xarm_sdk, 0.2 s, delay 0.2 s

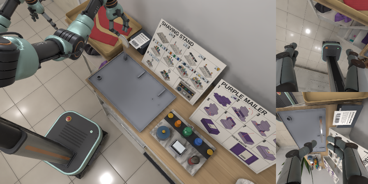R 600 -223 259, -7 -29 -96, 95 -31 3, 26, tips 0 -22 145, 12 21 146, -12 21 147. L 491 233 200, 0 0 -100, 0 -100 0, 126, tips 0 75 145, 12 -74 147, -12 -74 147. Base. Camera 21 -637 1032, 36 20 -91, 47 -88 0
right.set_servo_cartesian([600.0, -222.6, 258.9, 178.3, 17.1, 71.2])
right.set_gripper_position(177)
right.move_thumb(0.0, -22.5, 145.5)
right.move_index(11.5, 21.1, 146.3)
right.move_middle(-11.5, 20.7, 146.7)
left.set_servo_cartesian([491.1, 232.5, 199.5, 180.0, 0.1, 0.0])
left.set_gripper_position(850)
left.move_thumb(0.0, 75.1, 145.5)
left.move_index(11.5, -74.1, 146.5)
left.move_middle(-11.5, -74.1, 146.5)
base.move(0.0, 0.0, 0.0)

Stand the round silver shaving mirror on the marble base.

right.set_servo_cartesian([604.7, -211.3, 257.1, 178.0, 17.4, 71.9])
right.set_gripper_position(180)
right.move_thumb(0.0, -22.6, 145.5)
right.move_index(11.5, 21.2, 146.3)
right.move_middle(-11.5, 20.7, 146.6)
left.set_servo_cartesian([490.7, 231.7, 200.0, 180.0, 0.2, 0.0])
